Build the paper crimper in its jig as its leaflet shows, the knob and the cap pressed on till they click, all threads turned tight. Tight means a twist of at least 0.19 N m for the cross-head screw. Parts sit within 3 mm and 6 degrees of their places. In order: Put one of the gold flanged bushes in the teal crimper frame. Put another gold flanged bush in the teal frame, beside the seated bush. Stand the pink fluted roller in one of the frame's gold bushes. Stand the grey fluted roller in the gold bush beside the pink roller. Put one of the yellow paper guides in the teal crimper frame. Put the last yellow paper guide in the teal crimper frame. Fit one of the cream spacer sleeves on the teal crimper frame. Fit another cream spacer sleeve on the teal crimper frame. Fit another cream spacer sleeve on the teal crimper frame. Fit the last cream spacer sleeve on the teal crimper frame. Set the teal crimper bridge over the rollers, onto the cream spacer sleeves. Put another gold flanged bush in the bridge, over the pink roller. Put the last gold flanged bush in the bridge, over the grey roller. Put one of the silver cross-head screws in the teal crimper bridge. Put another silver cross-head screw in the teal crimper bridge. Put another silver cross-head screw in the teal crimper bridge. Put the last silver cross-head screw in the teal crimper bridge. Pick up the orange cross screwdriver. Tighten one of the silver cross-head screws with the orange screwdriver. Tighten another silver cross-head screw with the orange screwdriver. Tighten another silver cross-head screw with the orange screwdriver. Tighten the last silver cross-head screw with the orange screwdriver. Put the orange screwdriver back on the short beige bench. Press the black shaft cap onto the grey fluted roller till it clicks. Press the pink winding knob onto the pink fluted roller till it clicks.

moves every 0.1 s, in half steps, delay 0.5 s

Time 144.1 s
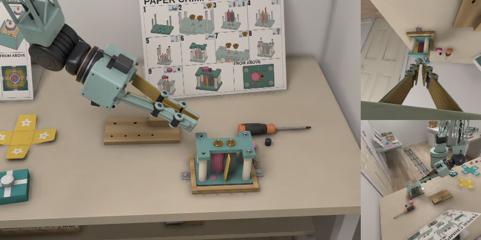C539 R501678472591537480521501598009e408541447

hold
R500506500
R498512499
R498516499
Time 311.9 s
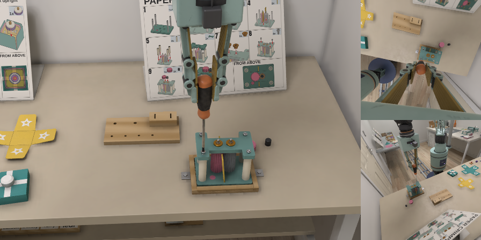C539 R507646457501600500600499498031e426509388

R501508503502586501500
R501508503503586502500
R501508503503586502500
R502508504503586502500
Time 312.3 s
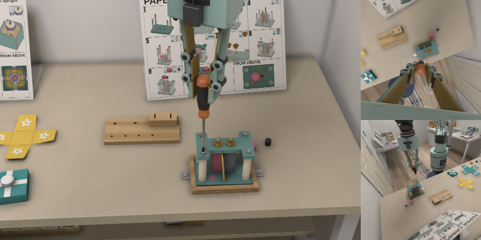C539 R507646457501600499581499442031e426509388

R503508502503586502500
R503508502504586500500
R502508501503588499500
R502508501503588499500
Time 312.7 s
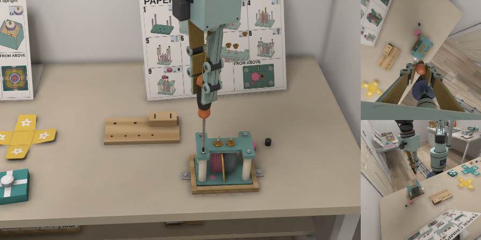C539 R507646458501600499534498406031e427509389

R503508499503590499500
R503508499503590499500
R503508499503590499500
R503508499501590498500
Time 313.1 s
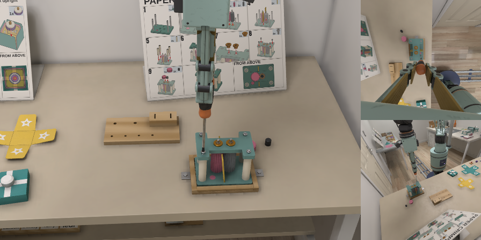C539 R507646458500600499474499403031e428510389

R503508499501590498500
R501508498501590498500
R502508497501588498500
R502508497501590498500
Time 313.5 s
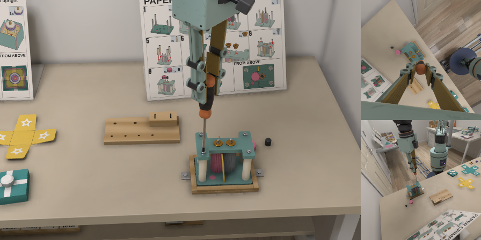C539 R508646458500600499422499437031e428510389

R502508497501590498500
R499508497501588498500
R499508497501568498500
R500508500500534500500
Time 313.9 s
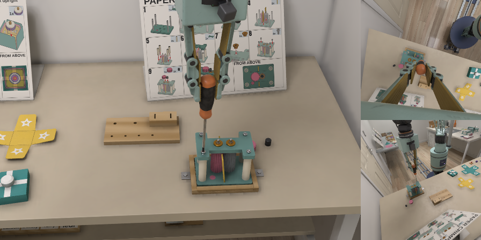C539 R508646458500600499400500495031e428510389

R502508501500510500500
hold
hold
R500504500
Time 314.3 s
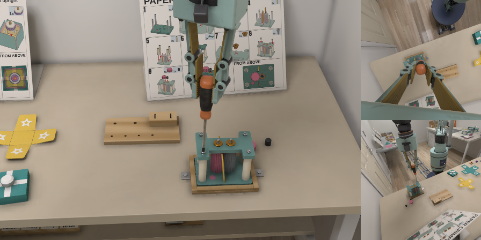C539 R508646457500600500415500553031e428509388

R500498500500500500500
R499496502500478500500
R499494502500446500500
R499496502500424500500
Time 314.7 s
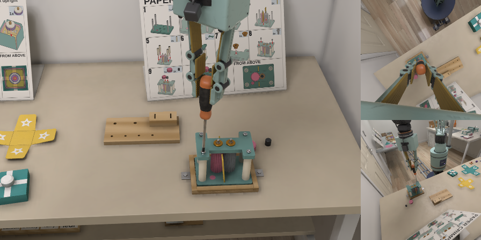C539 R509646457500600500420500560031e428510388

R501498503500416500500
R498500503500414500500
R498500503500414500500
R499500502500416500500
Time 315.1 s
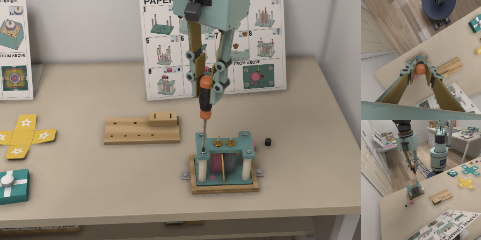C539 R509646457500600500414500551031e428510388

R499500502500416500500
R497500501500414500500
R497500501500414500500
R497500501502416501500
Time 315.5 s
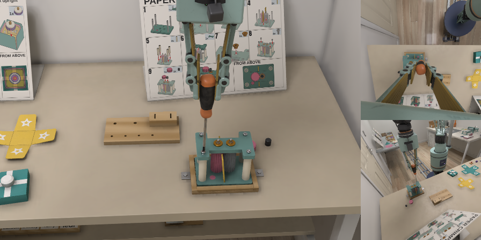C539 R508645458500600500400500493031e428510389

R497500501502416501500
R497500501500416500500
R498500499501414498500
R498500499500414500500
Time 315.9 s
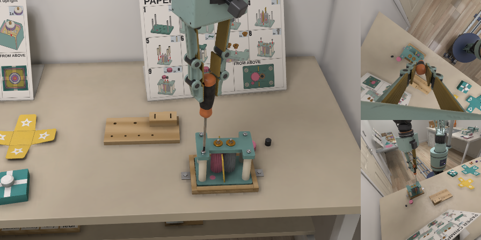C539 R508645458500600500423500436031e427509389

R498500499500414500500
R498500499500416500500
R498500499501416498500
R499500497503414499500
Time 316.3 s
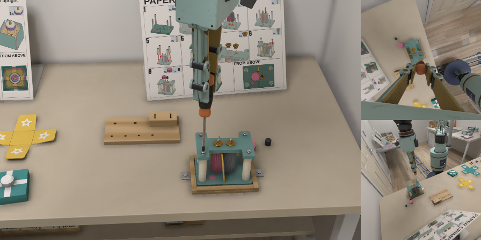C539 R507645458500600500473500404030e427509389

R499500497500414500500
R499500497500416500500
R498500499500416500500
R499500497500414500500
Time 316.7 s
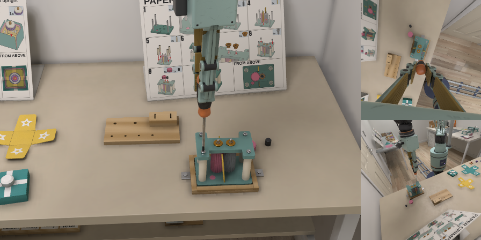C539 R507645458500600499534500406030e427509388

R499500497500414500500
R500500496499416502500
R502500497499416502500
R503502499499414502500
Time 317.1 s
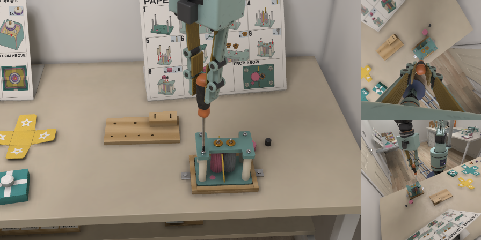C539 R507645457500600500582500442030e426509388

R503502499500414500500
R503500499500416500500
R501500498502418501500
R501506498502432501500
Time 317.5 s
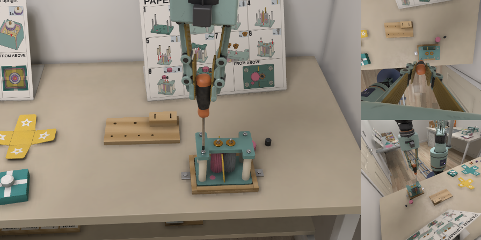C539 R507645457500600500600500500030e426509387

R500512500500454500500
R499512502500504500500
R499510502500552500500
R497510501500580500500
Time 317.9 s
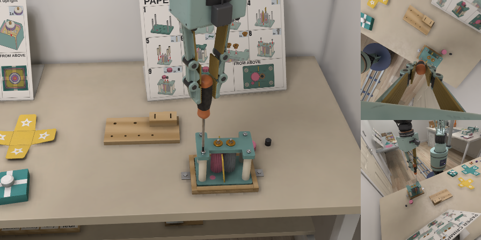C539 R507645456500600500582500558030e427509388

R497510501500584500500
R497510501500586500500
R499512502502586501500
R499512502501586503500
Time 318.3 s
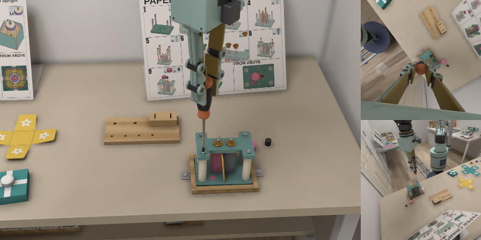C539 R507646456500600500571500571030e427509388

R499512502501586503500
R496512502499586502500
R496512502502586501500
R498512503501586503500
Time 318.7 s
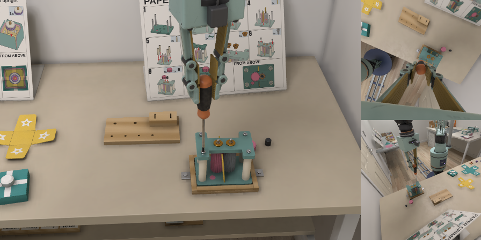C539 R507646457501600500598499519030e426509388

R501512503502588504500
R501512503502588504500
R501512503503586502500
R501512503503586502500
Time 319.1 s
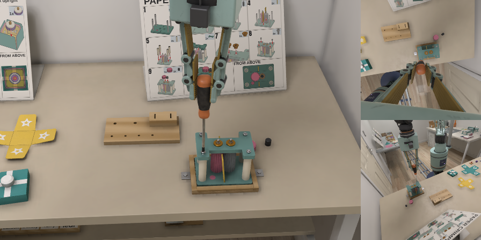C539 R507646457501600499592498460030e426509388

R501512503503586502500
R502512504503586502500
R503512502502586501500
R503512502503588499500
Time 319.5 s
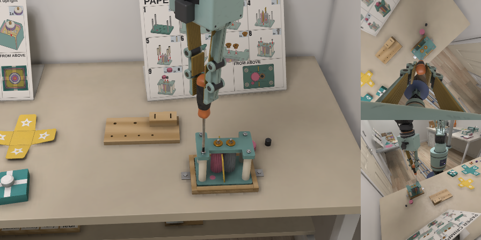C539 R507646458501600499553499415030e427509389

R503512499503590499500
R503510499503590499500
R504510500502590501500
R503510499503588499500
